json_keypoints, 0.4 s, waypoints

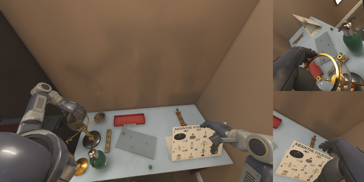R 402 -231 477, 0 0 -100, 98 20 0, 96, tips 15 -12 123, 21 106 124, 4 106 125, -13 107 122, -28 104 102. L 342 529 381, 0 0 -100, -17 99 0, 96, tips 15 13 122, 22 -108 123, 4 -107 125, -12 -103 122, -28 -101 104. Base. Head 18 43. Camera 110 27 960, 70 22 -68, 30 -95 0
{"right": {"points": [402.1, -230.7, 596.6, 345.2, -242.4, 476.6, 458.9, -219.4, 476.6], "thumb": [15.0, -12.0, 123.1], "index": [21.1, 105.7, 124.2], "middle": [4.0, 106.4, 125.3], "ring": [-12.5, 106.7, 121.6], "little": [-28.1, 104.4, 102.2]}, "left": {"points": [342.4, 528.3, 501.4, 332.5, 586.1, 381.7, 351.7, 471.7, 381.2], "thumb": [14.9, 13.5, 122.4], "index": [21.5, -108.2, 123.0], "middle": [4.1, -106.8, 125.3], "ring": [-12.3, -102.5, 121.9], "little": [-28.4, -101.3, 103.6]}, "base": [0.0, 0.0, 0.000], "head": [0.308, 0.746]}

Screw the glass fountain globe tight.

{"right": {"points": [402.7, -231.0, 596.1, 345.8, -242.7, 476.2, 459.5, -219.7, 476.1], "index": [21.1, 105.6, 124.2], "ring": [-12.6, 106.7, 121.6]}, "left": {"points": [343.0, 530.1, 499.3, 373.0, 576.5, 379.2, 313.5, 483.1, 379.3], "thumb": [13.2, -23.8, 126.6], "index": [20.6, -89.2, 127.8], "middle": [4.2, -95.4, 126.7], "ring": [-12.3, -98.6, 122.8]}, "base": [0.0, -0.2, 0.000]}
